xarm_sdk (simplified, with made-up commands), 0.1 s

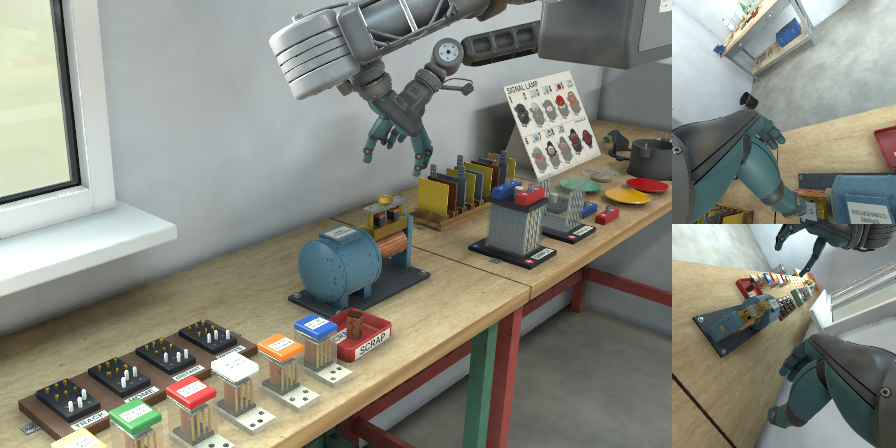R 533 -111 248, 39 10 -92, -17 98 4, 46, tips 15 16 125, 21 77 125, 4 78 125, -12 78 122. L 334 149 289, 24 -9 -97, 86 49 17, 80, tips 15 1 125, 21 -95 125, 4 -95 125, -13 -95 122. Base. Camera -536 1266 707, 63 -69 -36, -74 -68 2
right.set_servo_cartesian([533.1, -111.3, 247.5, 177.5, 23.6, -171.3])
right.set_gripper_position(411)
right.move_thumb(14.9, 16.1, 124.5)
right.move_index(21.4, 77.4, 125.4)
right.move_middle(4.4, 77.7, 125.5)
right.move_ring(-12.4, 78.3, 121.9)
left.set_servo_cartesian([334.2, 149.5, 289.0, 170.2, 11.1, 117.8])
left.set_gripper_position(712)
left.move_thumb(15.1, 0.8, 124.6)
left.move_index(20.8, -94.6, 125.3)
left.move_middle(3.7, -94.6, 125.3)
left.move_ring(-12.7, -94.5, 121.9)
base.move(0.0, 0.0, 0.0)

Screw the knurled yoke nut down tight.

finish()
